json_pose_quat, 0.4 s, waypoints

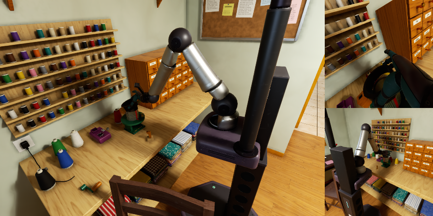R 662 -18 227, 79 29 -54, 41 -91 11, 96, tips 0 -11 120, 26 141 100, 3 107 126, -16 103 123, -34 117 93. Base. Camera -26 719 708, 44 -75 -49, -88 -47 -7
{"arm": {"position": [0.662, -0.018, 0.227], "rotation": [0.054, -0.851, -0.209, -0.478], "gripper": 0.096, "thumb": [0.000, -0.011, 0.120], "index": [0.026, 0.141, 0.100], "middle": [0.003, 0.107, 0.126], "ring": [-0.016, 0.103, 0.123], "little": [-0.034, 0.117, 0.093]}, "base": [0.000, 0.000, 0.000]}

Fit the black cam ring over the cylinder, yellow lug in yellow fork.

{"arm": {"position": [0.655, -0.023, 0.228], "rotation": [0.083, -0.799, -0.193, -0.564], "thumb": [0.001, 0.019, 0.123], "index": [0.026, 0.140, 0.101], "middle": [0.004, 0.091, 0.127], "ring": [-0.015, 0.083, 0.124], "little": [-0.034, 0.118, 0.092]}}
